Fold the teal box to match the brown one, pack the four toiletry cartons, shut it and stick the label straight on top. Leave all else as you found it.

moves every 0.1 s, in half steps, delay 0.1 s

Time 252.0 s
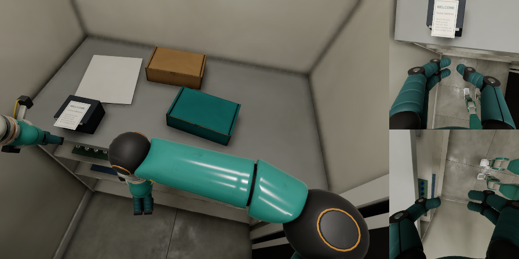C556 R477637292500600502508502400045t500468629i512531630m488531631e546568262 L410624324496590544598512485014t500516644i512485646m488485646e354582253

L493508522519542538500
L491510523519544538500
L491510523517544539500
L491512523514546537500
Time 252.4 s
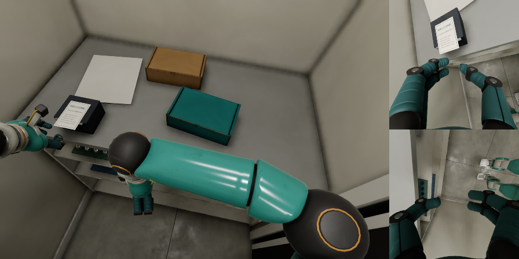C556 R477637292500600502508502400045t500468629i512531630m488531631e546568262 L408625329488579561579544458020t500519645i512482647m488483647e353582252

L490514523512546538500
L489514521513544540500
L490514523513546540500e489496489
L490518523511546541500
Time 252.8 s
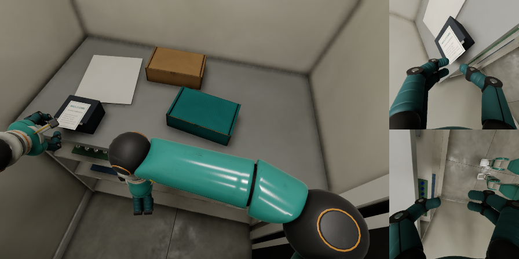C556 R477637292500600502508502400045t500468629i512531630m488531631e546568262 L406628335489568573544569442020t500519645i512482647m488483647e351583250

L490524523512544538500
L490538523512544536500
L491556516508532527500
L495570508504518516500
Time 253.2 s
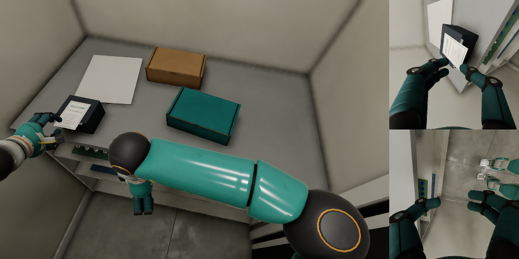C556 R477637292500600502508502400045t500468629i512531630m488531631e546568262 L404633340496558581501581442020t500519645i512482647m488483647e348584248

L499556503503508507500
L501526502501504504500
L500508500
hold
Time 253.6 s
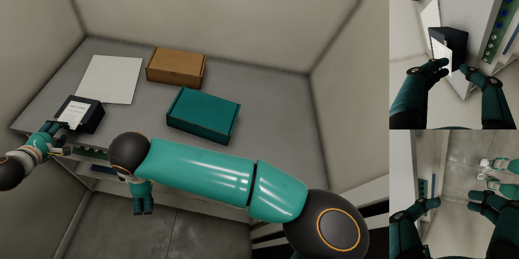C556 R477637292500600502508502400045t500468629i512531630m488531631e546568262 L403644341499556583488582444020t500519645i512482647m488483647e348590248

R500500500
hold
L500498504
L499496515500498500500
L498496529
